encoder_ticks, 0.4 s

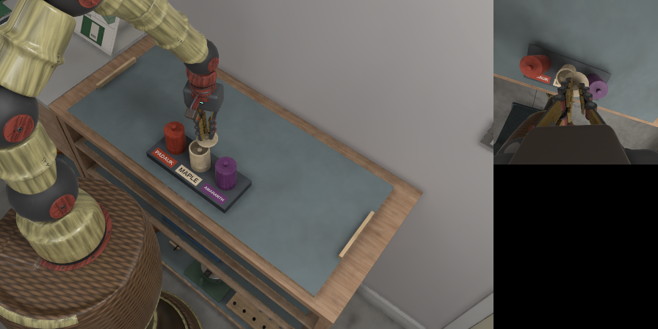R joints 24 1 40 107 -1 31 -24, 435 -183 206, 0 -1 -100, 0 -100 1, 11. Torso joints 420. Base. Camera -311 -482 1232, 55 13 -83, 28 -96 3
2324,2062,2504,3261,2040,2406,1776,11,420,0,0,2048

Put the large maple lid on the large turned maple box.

2290,2054,2509,3275,2049,2398,1803,0,420,0,0,2048
